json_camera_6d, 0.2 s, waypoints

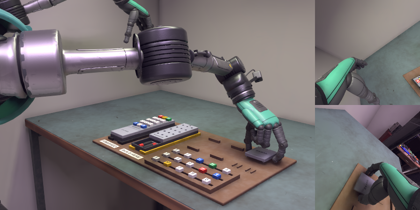R 267 117 895, 1 96 27, 66 20 -73, 67, tips 15 6 125, 24 88 125, 6 88 125, -10 40 66, -22 39 59. L -61 -229 1217, 1 97 26, -71 19 -67, 96, tips 15 12 123, 21 -106 124, 4 -106 125, -13 -107 122, -28 -104 102. Base. Camera 378, -1 -96 -26
{"right": {"position": [0.267, 0.117, 0.895], "rotation": [0.754, -0.181, 0.632, 0.657, 0.196, -0.728], "gripper": 0.067, "thumb": [0.015, 0.006, 0.125], "index": [0.024, 0.088, 0.125], "middle": [0.006, 0.088, 0.125], "ring": [-0.010, 0.040, 0.066], "little": [-0.022, 0.039, 0.059]}, "left": {"position": [-0.061, -0.229, 1.217], "rotation": [0.700, 0.181, -0.691, -0.714, 0.189, -0.674], "gripper": 0.096, "thumb": [0.015, 0.012, 0.123], "index": [0.021, -0.106, 0.124], "middle": [0.004, -0.106, 0.125], "ring": [-0.013, -0.107, 0.122], "little": [-0.028, -0.104, 0.102]}, "base": [0.000, 0.000, 0.000]}

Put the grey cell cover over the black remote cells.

{"right": {"position": [0.266, 0.119, 0.896], "rotation": [0.753, -0.181, 0.633, 0.658, 0.196, -0.727], "gripper": 0.067, "thumb": [0.015, 0.006, 0.125], "index": [0.024, 0.088, 0.125], "middle": [0.006, 0.088, 0.126], "ring": [-0.009, 0.040, 0.066], "little": [-0.021, 0.039, 0.060]}, "left": {"position": [-0.062, -0.229, 1.217], "rotation": [0.700, 0.181, -0.691, -0.714, 0.190, -0.673], "gripper": 0.096, "thumb": [0.015, 0.012, 0.123], "index": [0.021, -0.106, 0.124], "middle": [0.004, -0.106, 0.125], "ring": [-0.013, -0.107, 0.122], "little": [-0.028, -0.104, 0.102]}, "base": [0.000, 0.000, 0.000]}
